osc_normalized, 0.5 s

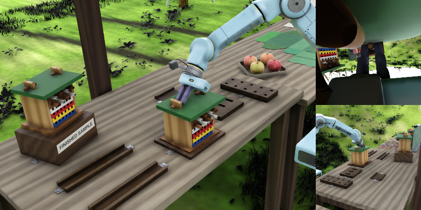R 477 503 180, 0 72 -70, -100 0 0, 11. Base. Camera -295 1334 771, 64 -60 -47, -71 -70 -8

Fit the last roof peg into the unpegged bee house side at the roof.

[-0.001, 0.017, -0.001, 0.000, 0.000, 0.000, 0.77, 0.000, 0.000, 0.000]
